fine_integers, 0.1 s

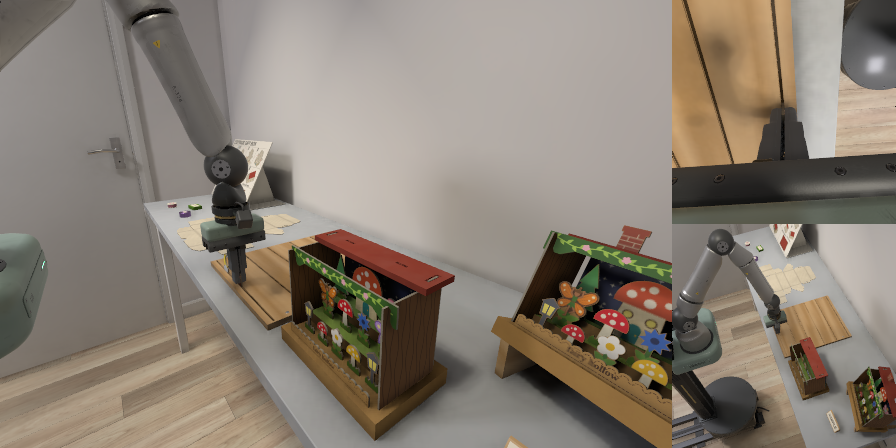R 438 -7 22, 0 0 -100, -100 0 0, 1. Base. Camera 251 -586 315, 58 76 -30, 80 -61 -1
43846,-681,2157,-22199,22227,10,111,0,0,0

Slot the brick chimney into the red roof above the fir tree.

43829,-680,2261,-22205,22215,23,0,-17,0,0
